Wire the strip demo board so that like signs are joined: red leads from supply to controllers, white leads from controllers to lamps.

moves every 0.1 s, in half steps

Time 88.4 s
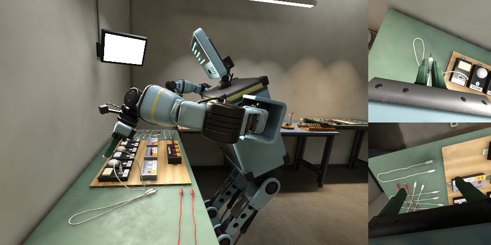C512 R475560606501600500515499401110e546511634 L437563399457589486468500595011e524521363

L522464627513474464500e419458581
L524474629515474467500
L524478634517474468500
L524486634519474468500
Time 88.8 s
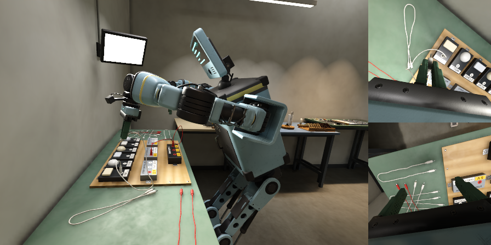C512 R475560606501600500515500401110e546511634 L442557427484598490450500587011e508514381

L523492633520474471500
L522498635522474471500
L523500638524474472500
L521504637523476474500
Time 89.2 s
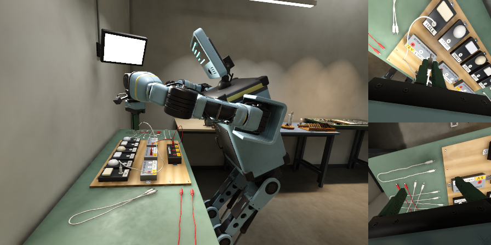C512 R475560606501600500515499401110e546511634 L447556456506600505434500575011e497515400

L522508635525476474500
L520514634527474475500
L518520634528472478500
L518530634530472478500
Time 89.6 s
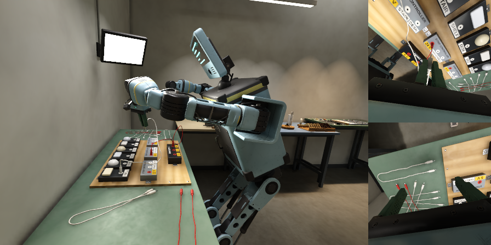C512 R475560606501600500515499401110e546511634 L451559485521594526421501561011e492521416

L517540631532472479500
L514556622533474481500
L511568609532474485500
L509582585525478489500
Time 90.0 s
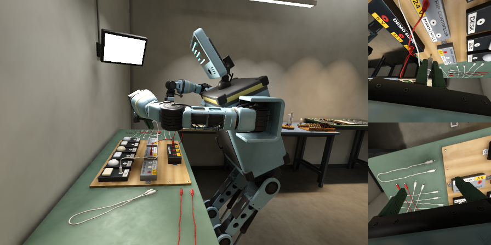C512 R475560606501600499515499401110e546511634 L455570512526582551410501544011e491534426

L505590558519486493500
L502584532511492497500
L500570515
L501548504
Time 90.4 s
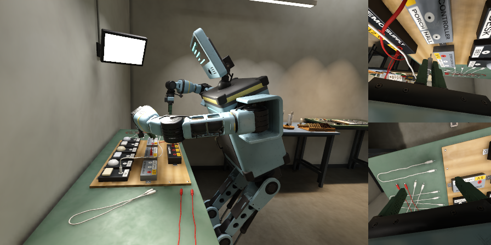C512 R475560606501600499515499401110e546511634 L456586520525576560407501538011e492547429

L500530500
L500514500
L500504500
hold
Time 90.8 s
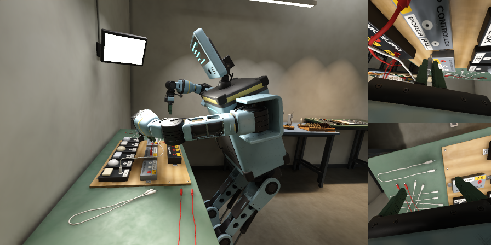C512 R475560606501600499515499401110e546511634 L456591521525576560407500538011e492549429

hold
hold
hold
L495504496
L490508493
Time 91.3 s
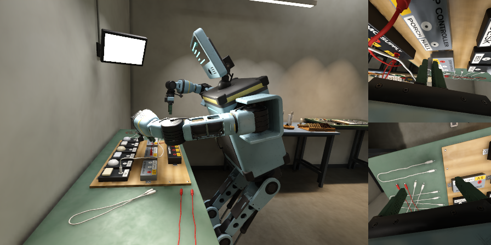C512 R475560606501600499515499401110e546511634 L455592520525576560407500538011e492549429

L490512493
L492514493
L495518496
L498518499
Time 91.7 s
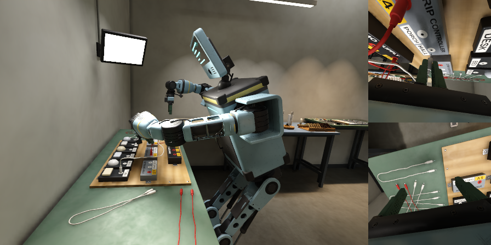C512 R475560606501600499515499401110e546511634 L454595519525576560407500538011e493550430

L502516501
L500514500
L500514500
L500512500
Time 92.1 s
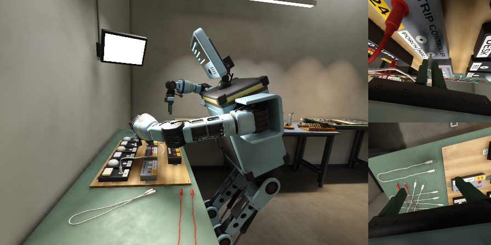C512 R475560606501600499515499401110e546511634 L454598519525576560407501538011e493552430

L500508500
hold
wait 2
L500510500
L500516500
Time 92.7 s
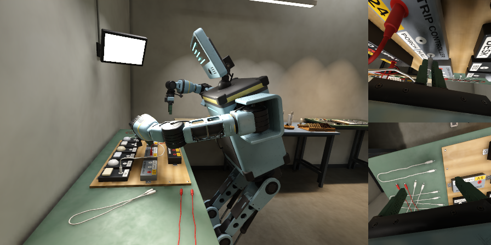C512 R475560606501600499515499401110e546511634 L454598519525576560407500538011e493552430

L500522500
L500522500
L500526500
L500530500
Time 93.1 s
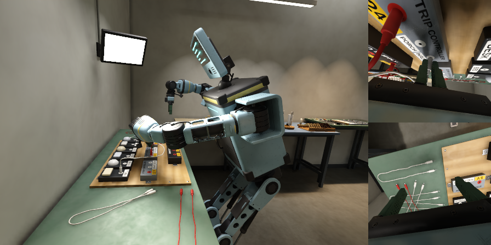C512 R475560606500600500515499401110e546511634 L454600519525575561407500538011e494553431

L500526500
hold
hold
L500516500
L500510500
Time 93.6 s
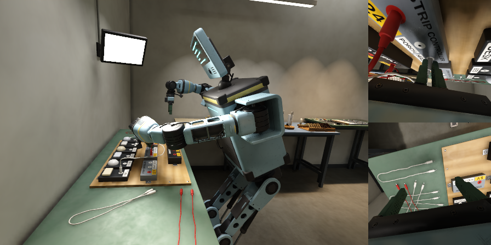C512 R475560606501600499515499401110e546511634 L454601519525575561407500538011e494554431

L500502500
L500496500
hold
L500494500
hold
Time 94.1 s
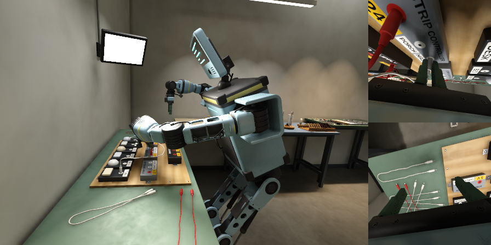C512 R474560606501600499515499401110e546511634 L454601519525576560407500538011e493553431

hold
L500500500
hold
hold
hold
L500500500500500500500
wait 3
L500500500500500500517
hold
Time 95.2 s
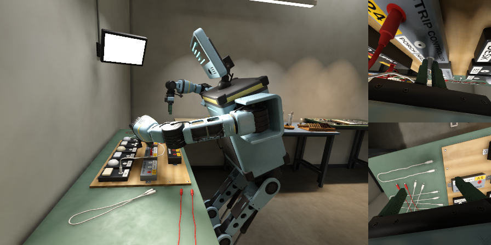C512 R475560606501600499515499401110e546511634 L454601519525576560407500538011e493553431

hold
hold
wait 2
L498490493
L494474486
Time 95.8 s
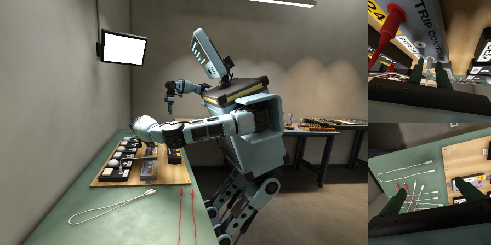C512 R475560606501600499515499401110e546511634 L454600519525576560407500538028e493552430

L488456471
L484442457
L480430433
L476422410500502500500
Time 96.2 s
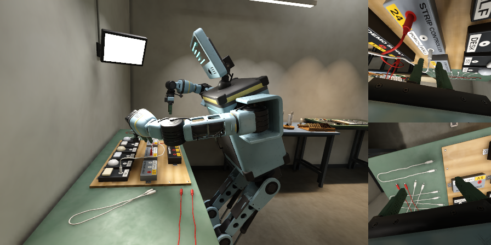C512 R475560606501600499515499401110e546511634 L450588509525576560407500538028e492547423

L476428392495508503500
L479440382488516505500
L481454374482524509500
L481464370480530510500
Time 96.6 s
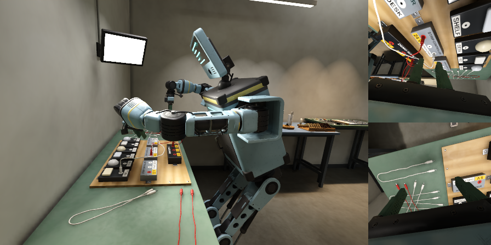C512 R475560606500600499515499401110e546511634 L446575484527581551412500547028e493537411

L481474364479534514500
L481482362478536516500
L483486362477536518500
L481490362477536520500
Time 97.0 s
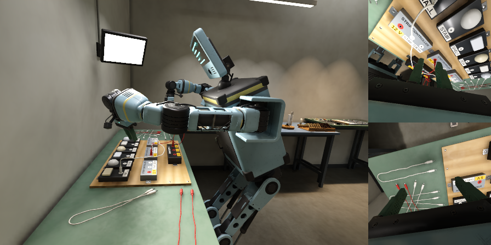C512 R475560606501600499515499401110e546511634 L442570455528591531427500568028e495529403

L479494361478538522500
L479496361479540525500
L479500363483540526500
L477502362485540529500
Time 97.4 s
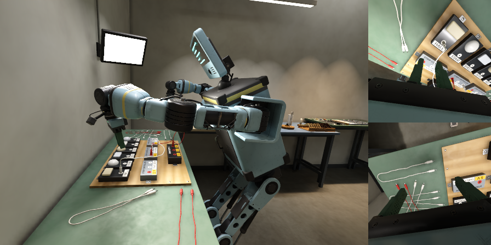C512 R475560606501600499515499401110e546511634 L437569425517598510449500586028e499525392

L476506364486542531500
L476508366487542534500
L474516372489542534500
L474524376491544535500
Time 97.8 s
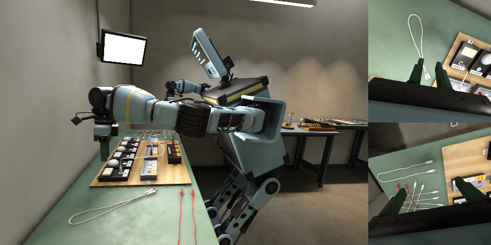C512 R475560606500600499515499401110e546511634 L432571396494600499479500598028e509525377

L475536387495544534500
L475550400499544535500
L475568421500540532500
L478580443502534528500
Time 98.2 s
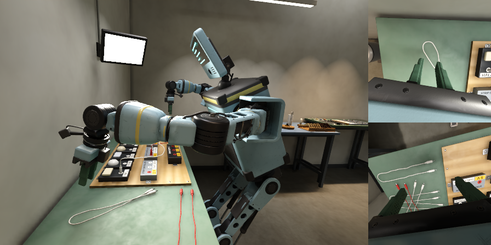C512 R475560606500600499515499401110e546511634 L427581374470595503511500599028e520533366

L485578468503520518500
L490568484502508507500
L492548498501502503500e496514505
L497530501
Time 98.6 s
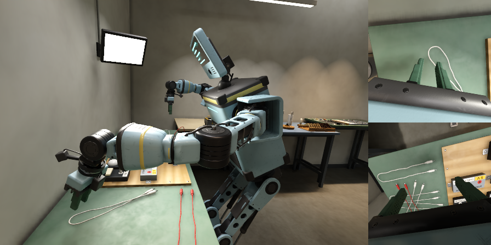C512 R475560606501600499515499401110e546511634 L425596370464593508520500598028e521540365

L500512500
hold
hold
hold
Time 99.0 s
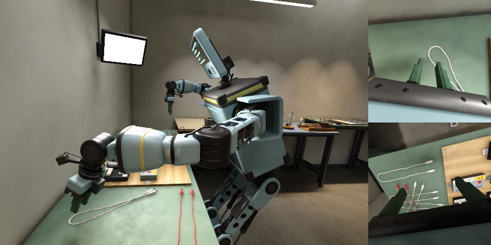C512 R475560606501600499515499401110e546511634 L425597370463593508520500598028e521540365

L491510503500498500493
L480524504500494500500
L472544504500488500500
L472558502498486499500
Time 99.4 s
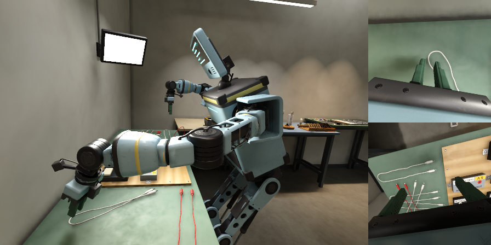C512 R475560606501600499515499401110e546511634 L420604370463593506514500599021e518542368

L481558500
L489548501500496500500
L496532499
L497518501
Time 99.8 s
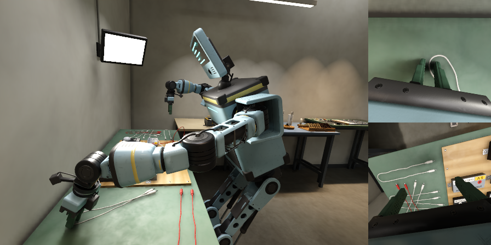C512 R475560606501600499515499401110e546511634 L418613370463593504512500599021e514547373

L498508499
hold
hold
L500502500500500500480
hold
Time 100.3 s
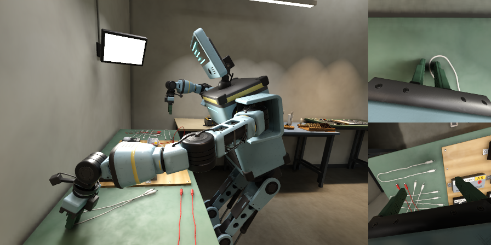C512 R475560606500600499515499401110e546511634 L418613370463593504511500599018e514547374

hold
hold
hold
hold
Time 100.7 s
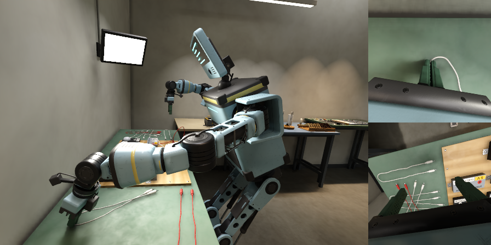C512 R475560606501600499515499401110e546511634 L418613370463593504511501599002e514547374

L501492503
L503476503
L509448505
L515426513501500503500
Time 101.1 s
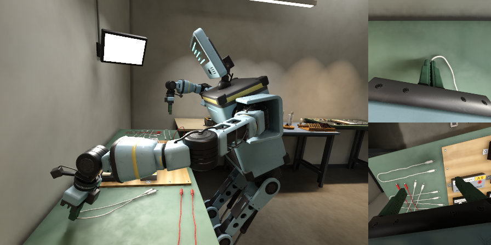C512 R474560606501600499515499401110e546511634 L419606372463593504511500599002e515545371

L528412524502496507500
L540406534501492511500
L550400539501488515500
L555396545502484520500
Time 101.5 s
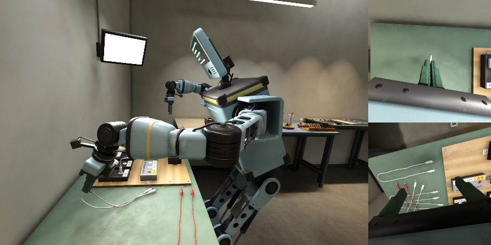C512 R475560606501600499515499401110e546511634 L428585379453588502504500600002e526537361

L556390547502482521500
L552382546500482525500e551462470
L544374539498482525500e540460479
L536370531499482523500e525464489
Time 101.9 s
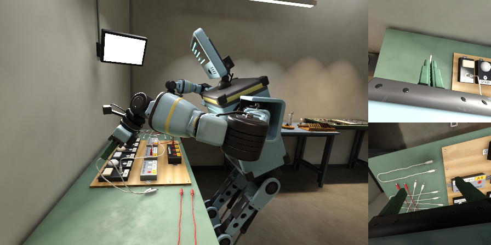C512 R475560606501600499515499401110e546511634 L438563387440580495492500600002e538529354

L528364524498484520500e511460497
L522364517496486518500e499458504
L513360512497488516500e491454508
L510364509498490512500e485454514
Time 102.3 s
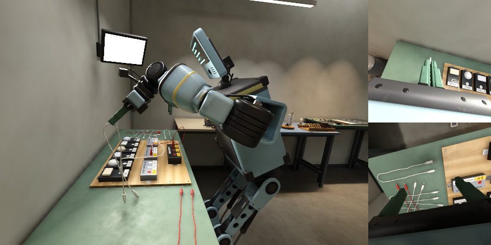C512 R475560606501600499515499401110e546511634 L443530391430570486481500598002e539521354

L504360506499492510500e479448521
L503376503498494506500e476452524
L502394501e480454523
L499414502499498502500e485460520
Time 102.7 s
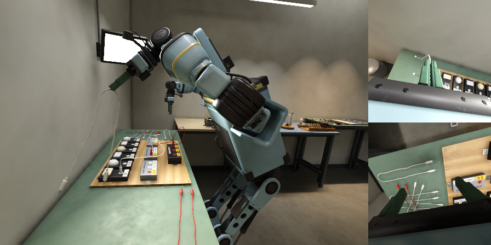C512 R475559606500600500515499401110e546511634 L443505392427567483477500597002e534510359

L500438500e491470516
L500462500499500502500
L500478500
hold
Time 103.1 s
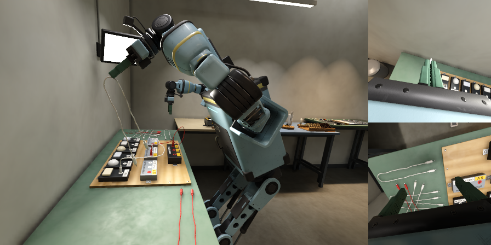C512 R475560606501600499515499401110e546511634 L443497392427566483477500597002e532505362

hold
hold
hold
hold
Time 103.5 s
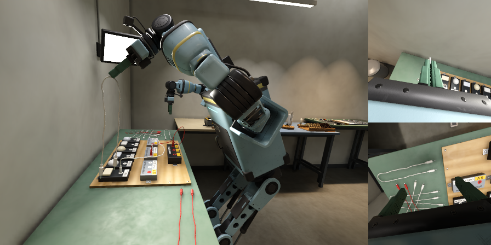C512 R475560606501600499515499401110e546511634 L443497392427566483477500597002e532505362

hold
hold
hold
hold
